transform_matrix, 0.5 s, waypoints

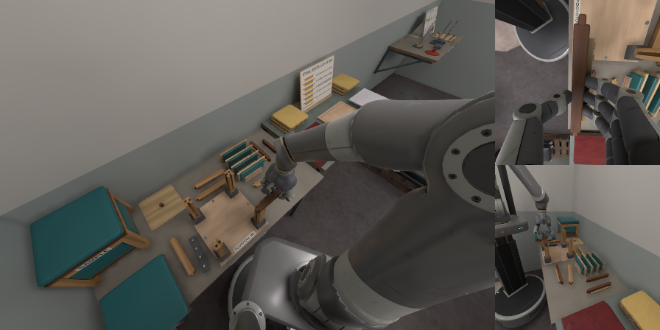R 361 166 304, 1 -1 -100, 51 86 0, 16, tips 0 -20 175, 30 19 177, 0 19 177, -30 19 177. Base. Head 19 55. Camera 9 180 961, 55 18 -82, 32 -95 0
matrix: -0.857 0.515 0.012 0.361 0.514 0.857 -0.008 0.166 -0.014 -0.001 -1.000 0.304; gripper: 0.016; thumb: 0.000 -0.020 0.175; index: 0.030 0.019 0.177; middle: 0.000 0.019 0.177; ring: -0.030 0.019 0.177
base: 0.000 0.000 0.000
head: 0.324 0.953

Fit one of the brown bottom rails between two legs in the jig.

matrix: -0.858 0.514 0.002 0.220 0.514 0.858 -0.002 0.267 -0.003 -0.001 -1.000 0.296; gripper: 0.001; thumb: 0.000 0.005 0.163; index: 0.030 0.005 0.172; middle: 0.000 0.005 0.172; ring: -0.030 0.004 0.172
